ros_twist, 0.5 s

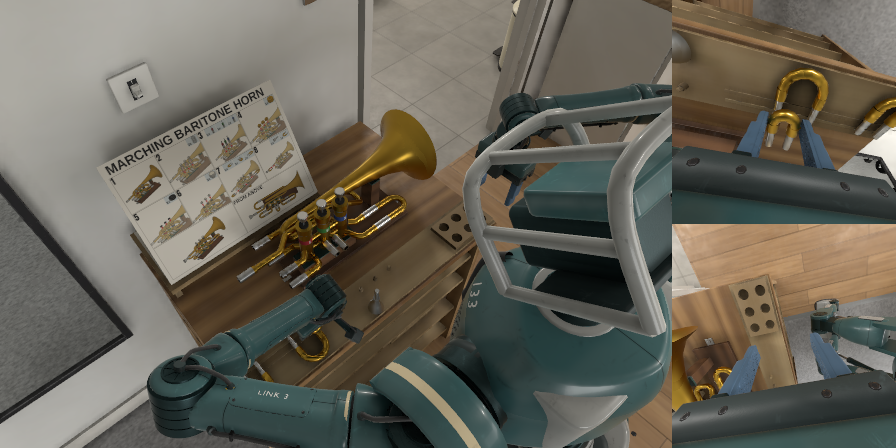R 320 -304 214, -1 -1 -100, -100 -1 1, 66. L 394 155 62, 27 0 -96, -1 100 -1, 41. Base. Camera -20 396 1037, 48 -37 -80, -64 -77 -3

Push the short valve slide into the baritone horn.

right_twist: {linear: {x: 0.000, y: 0.000, z: 0.000}, angular: {x: 0.00, y: 0.00, z: 0.00}}
right_gripper: {position: 0.066}
left_twist: {linear: {x: 0.039, y: -0.216, z: 0.052}, angular: {x: -0.01, y: 0.00, z: 0.00}}
left_gripper: {position: 0.031}
cmd_vel: {linear: {x: 0.000, y: 0.000}, angular: {z: 0.000}}
